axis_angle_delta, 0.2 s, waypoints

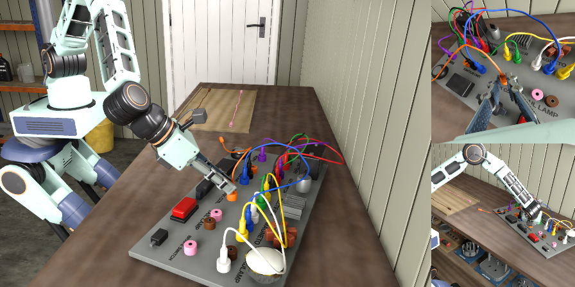R 562 -359 59, 66 24 -72, 33 -94 -1, 17. Base. Camera 600 -1015 446, -8 91 -40, 100 9 0

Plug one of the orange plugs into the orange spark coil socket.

position: -0.1 0.0 0.1; rotation: 0.88 0.03 0.48 0.1; gripper: 2.5
base: 0.0 0.0 0.0
